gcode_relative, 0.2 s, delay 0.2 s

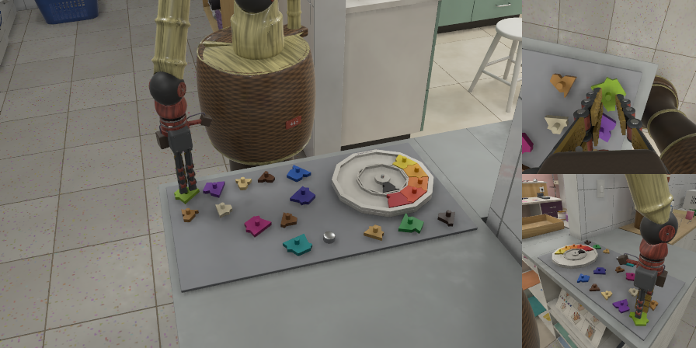R 295 -438 54, 0 0 -100, -99 16 0, 22. Base. Camera 1355 -893 922, -67 44 -60, 58 81 -6

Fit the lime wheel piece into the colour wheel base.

G91 G1 X0.4 Y0.1 Z-2.3 A0.0 B0.0 C0.0 S6.3
